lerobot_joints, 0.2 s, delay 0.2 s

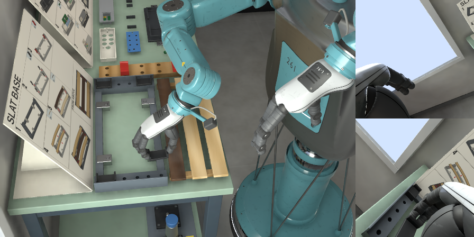R joints 90 9 -81 90 43 -98 89, 569 -3 84, -2 0 -100, 97 -25 -2, 41, tips 15 19 124, 21 75 125, 4 75 125. L joints 118 53 -50 105 83 -115 46, 469 289 397, 0 0 -100, -100 0 0, 96, tips 15 12 123, 21 -106 124, 4 -106 125. Torso joints 229. Base. Camera 876 658 961, -33 -61 -72, -89 46 2
{"right_j1.pos": 90.3, "right_j2.pos": 9.1, "right_j3.pos": -81.2, "right_j4.pos": 89.9, "right_j5.pos": 42.6, "right_j6.pos": -97.7, "right_j7.pos": 88.8, "right_grip.pos": 43, "right_thumb_x.pos": 15.2, "right_thumb_y.pos": 19.0, "right_thumb_z.pos": 124.4, "right_index_x.pos": 20.5, "right_index_y.pos": 75.2, "right_index_z.pos": 125.3, "right_middle_x.pos": 3.8, "right_middle_y.pos": 75.5, "right_middle_z.pos": 125.2, "left_j1.pos": 118.0, "left_j2.pos": 52.7, "left_j3.pos": -50.3, "left_j4.pos": 104.6, "left_j5.pos": 83.2, "left_j6.pos": -115.2, "left_j7.pos": 46.1, "left_grip.pos": 100, "left_thumb_x.pos": 15.2, "left_thumb_y.pos": 12.0, "left_thumb_z.pos": 123.1, "left_index_x.pos": 21.2, "left_index_y.pos": -105.7, "left_index_z.pos": 124.2, "left_middle_x.pos": 4.1, "left_middle_y.pos": -106.2, "left_middle_z.pos": 125.3, "t1.pos": 229.0, "forward.pos": 0.0, "left.pos": 0.0, "turn_left.pos": 0.0}

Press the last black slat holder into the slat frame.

{"right_j1.pos": 90.9, "right_j2.pos": 1.3, "right_j3.pos": -81.3, "right_j4.pos": 78.0, "right_j5.pos": 40.9, "right_j6.pos": -98.4, "right_j7.pos": 90.5, "right_grip.pos": 28, "right_thumb_x.pos": 19.2, "right_thumb_y.pos": 60.2, "right_thumb_z.pos": 109.1, "right_index_x.pos": 20.0, "right_index_y.pos": 47.1, "right_index_z.pos": 117.1, "right_middle_x.pos": 4.9, "right_middle_y.pos": 59.6, "right_middle_z.pos": 120.8, "left_j1.pos": 117.9, "left_j2.pos": 52.8, "left_j3.pos": -50.2, "left_j4.pos": 104.6, "left_j5.pos": 83.3, "left_j6.pos": -115.1, "left_j7.pos": 46.1, "left_grip.pos": 100, "left_thumb_x.pos": 15.2, "left_thumb_y.pos": 12.0, "left_thumb_z.pos": 123.1, "left_index_x.pos": 21.2, "left_index_y.pos": -105.7, "left_index_z.pos": 124.2, "left_middle_x.pos": 4.1, "left_middle_y.pos": -106.2, "left_middle_z.pos": 125.3, "t1.pos": 229.1, "forward.pos": -0.1, "left.pos": -0.1, "turn_left.pos": 0.0}
